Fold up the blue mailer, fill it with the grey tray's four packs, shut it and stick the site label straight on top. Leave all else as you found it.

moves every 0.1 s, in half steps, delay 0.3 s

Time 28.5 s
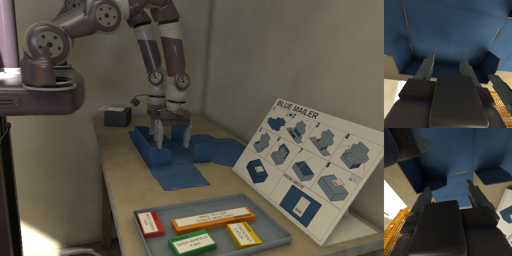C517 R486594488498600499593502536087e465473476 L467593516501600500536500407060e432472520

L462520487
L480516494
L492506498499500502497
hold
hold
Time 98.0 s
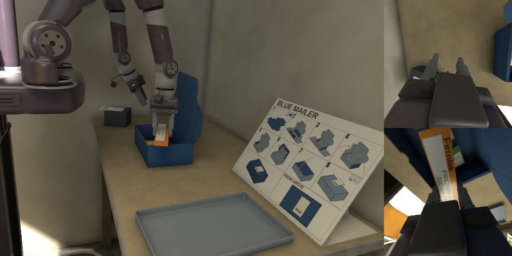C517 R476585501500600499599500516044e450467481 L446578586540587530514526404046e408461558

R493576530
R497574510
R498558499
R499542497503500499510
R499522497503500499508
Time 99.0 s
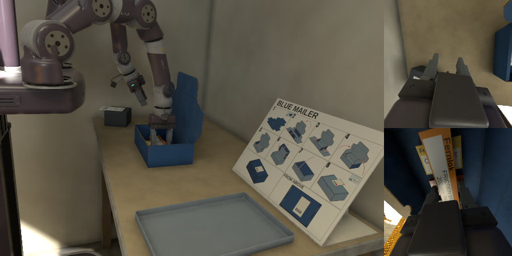C517 R474606517500600500594500535052e453487494 L446578586540587530514526404046e408461558

R499498497
R500498496
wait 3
R499458497 L506492496497504496500
R499416497 L514486494495506493503
R499388497501502498500 L518482491494506490500
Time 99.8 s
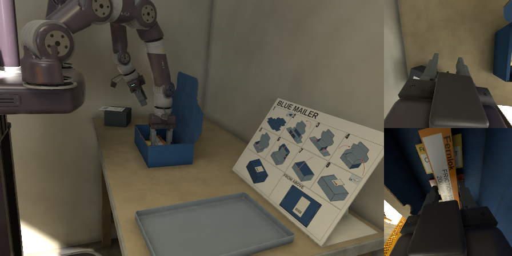C517 R474606517500600500594500535052e453487494 L446578586540587530514526404046e408461558

R500378496501508498507 L521482490494506490500
R502372487502520496500 L522480491492506489500
R506372479503532495507 L525480490492508489504
R507374472504542493500 L526478489490508488500
R507374470506548492507 L526478489490508488500
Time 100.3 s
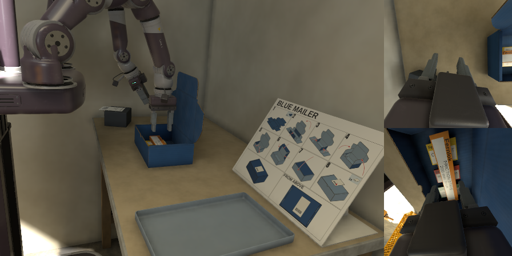C517 R474578515502600501596497528059e445465485 L452574585548585522510520402049e407459559

R505374469506548492500 L525480490492508489500
R509374469507548490509 L524480492492508489504
R523380469510548489500 L522480493492508489500
R544388471514546487508 L522482493492508489500
R579414473514540482500 L520484492493506492500
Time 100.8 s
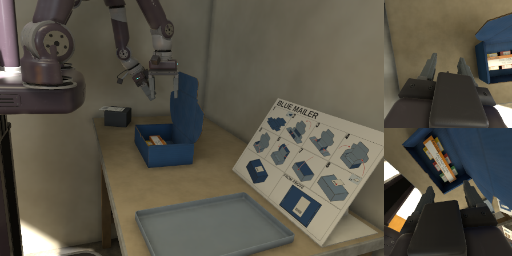C517 R476545508512599505598489486082e431445468 L459569583557581512505511401057e407457561

R608442477515532479503 L520484492493506492500
R616472488513522480500 L517486493493506492500
R611490498509516482500 L514488494495504493503
R589506510 L512488495496504495500
R563514512503504495500 L510488494496504495500
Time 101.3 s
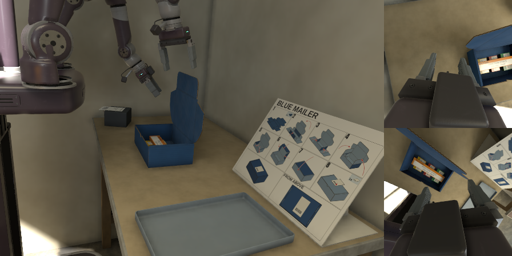C517 R498526502530595512586479453093e430441460 L464565581564577503499504400057e408457563

R536512509 L506492496
R516504504 L501494498
L499496497
hold
hold
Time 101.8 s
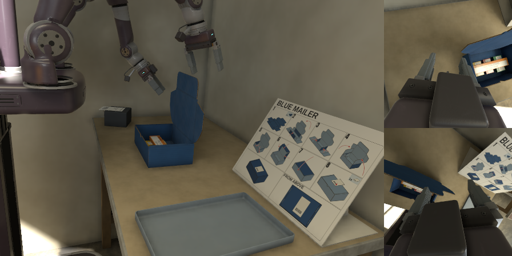C517 R513528505534593513583477449093e440446464 L467564581566575499497501400060e408456563

hold
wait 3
L499496497
hold
L499498497
hold
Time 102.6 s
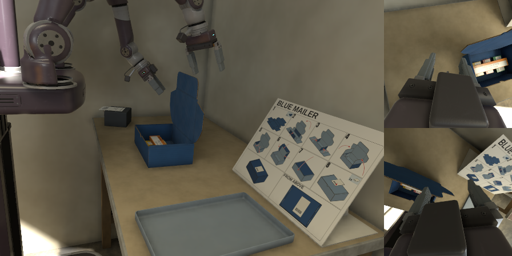C517 R513528505535593513583476449093e440446464 L467563581566575499497501400060e408456563

R496500498
R492504498
R487510495
R487512495
R489510495
R484508492
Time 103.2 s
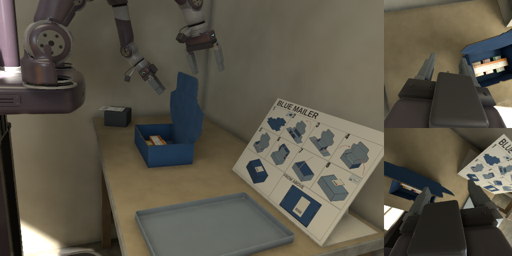C517 R512529505535593513583476449093e439446464 L467563581566575499497501400060e408456563

R472506488
R455508483
R442514477
R439528475
R442544477
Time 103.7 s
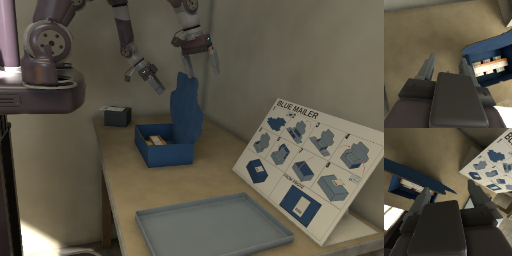C517 R505533502535593513583476449093e435444462 L467563581566575499497501400060e408456563

R457560483497494501500
R473568491492484503500
R493552510481454502500
R510528525471424499500
R514518534468412501500
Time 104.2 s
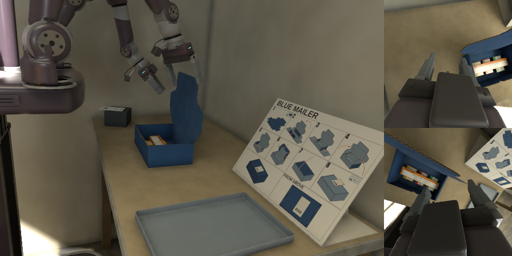C517 R493546498534593513585475454093e433445462 L467563581566575499497501400060e408456563

R512520538470414505493
R511530531478436511500
R507540522485460517475
R505540512490482520500
R503534504494494517485
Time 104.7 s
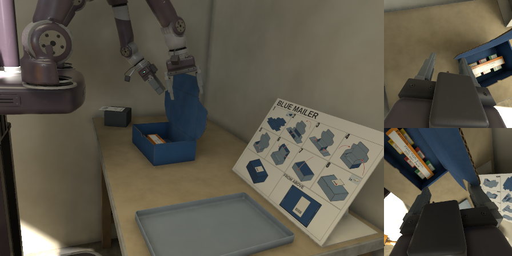C517 R497553506522597508594477526086e443452471 L467563580566575499497502400060e408456563

R499524497496500512500
R496516494498502508466
hold
R498500499499500502500
hold
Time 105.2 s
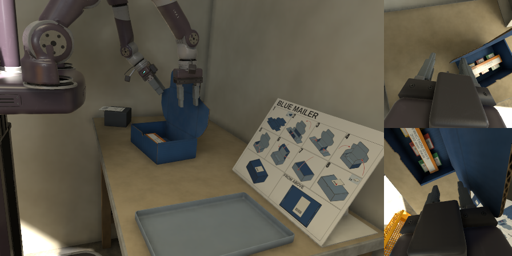C517 R497561508508600503593492535032e451460476 L467563581566575499497501400060e408456563

R498498499500500500524
hold
hold
hold
R499496497501500498532
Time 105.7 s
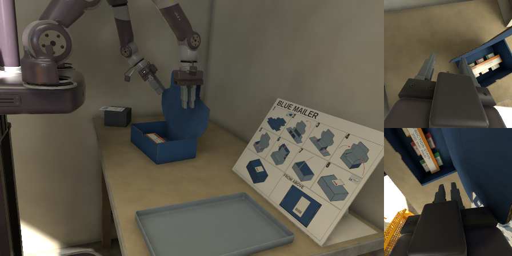C517 R497562508506600502594493535036e451460476 L467563581566575499497501400060e408456563

R499486497505500491500
R496470498506500483514
R494450495507504481500
R495436493509510482500
R498436490511520483500
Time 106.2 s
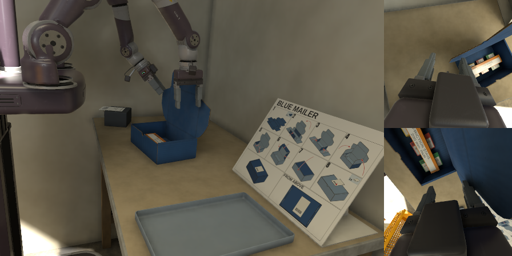C517 R497559508513599505593487534079e448457474 L467563581566575499497501400060e408456563

R502444483514530487490
R505464451513540496500 L507498499
R508486419514544503491 L515498501
R512498403516546504500 L519498503
R514504402519548498500 L521498504
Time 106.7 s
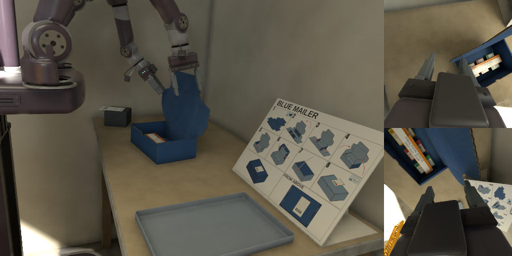C517 R497545504527596511595472515069e438447465 L467563581566575499497501400060e408456563

R519520415524548483500 L518498505
R526532428528550467500 L516498504499500497500
R527538435530550459500 L515500506
R527540438534546456500 L515500506500500500500
R534542434537544458500 L516498504
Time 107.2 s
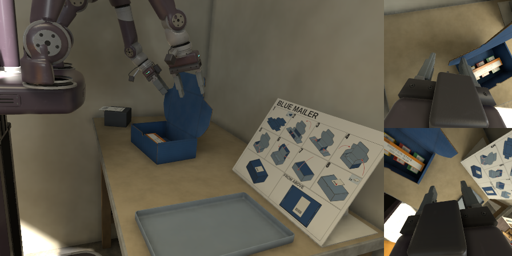C517 R501548481538591516589468468060e436445454 L472563582566575499497501400060e411458564

R537540445540538466500 L514498503
R543532477542518497500 L513498502
R549526509543498526500 L512498504
R547520517535490536500 L510500503
R539514511526490533500 L508500502
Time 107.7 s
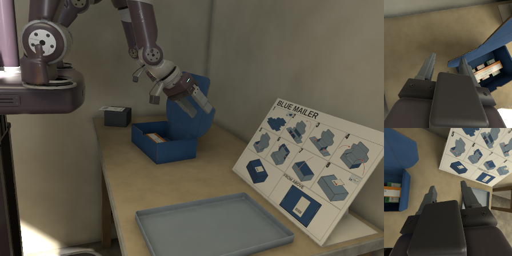C517 R510559467571567522557464426060e448456449 L476564583567575498496501400060e413459564

R524508506514492521500 L504498500
R508504502507496508500
L497498501
R498498499 L497498501
hold
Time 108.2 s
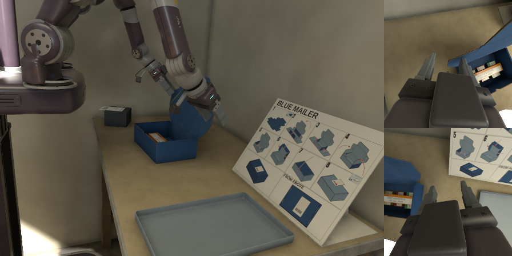C517 R521563470550575544567498426060e459459444 L479564584567575498496501400060e414459564

hold
hold
hold
R497498501
R496498503
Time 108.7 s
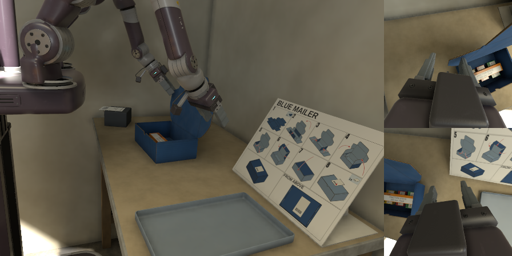C517 R521563470550574544567499426060e459459443 L479564584567575498496501400060e414460564

hold
hold
hold
R497498496 L499498497 B501500501
R492498489500502500500 L500498491500502500500 B503499504
R486498479500504500500 L501498485500504500500 B505498509
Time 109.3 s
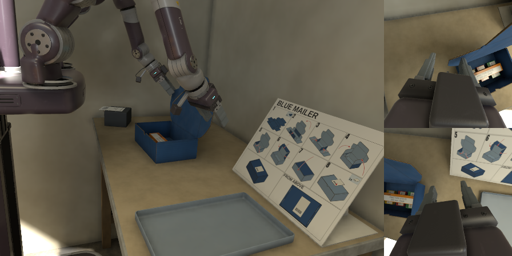C517 R521563471550574544567499426060e459459444 L479564584567575498497501400060e414460564

R482498470500506500500 L502500479500506500500 B507497514
R477498463499506502500 L502500474500506500500 B509497517
R474500461499506502500 L502498471500508500500 B511497518
R473500462500508500500 L502498471500508500500 B511497518
R475498467500508500500 L502500476500506500500 B510497517
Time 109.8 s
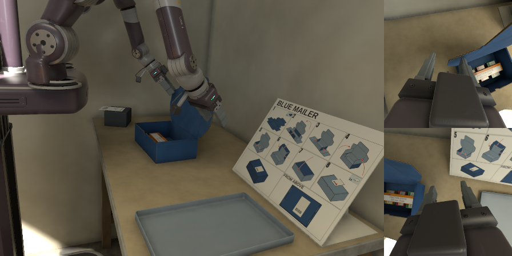C517 R520563470550575544567499426060e462458444 L479564584567575499497501400060e415459564

R480498474500506500500 L501498479501504498500 B508497514
R485498482 L499496486501504498500 B505498510
R492498490
hold
hold
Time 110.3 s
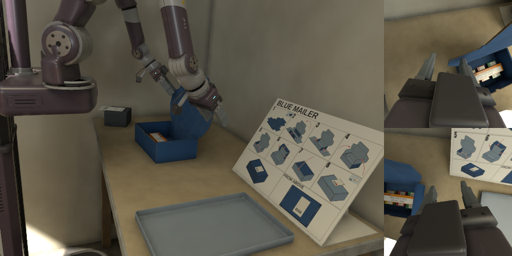C517 R521563471550574544567499426060e466456445 L479564584567574499496502400060e416459564

hold
L500500500
hold
hold
hold
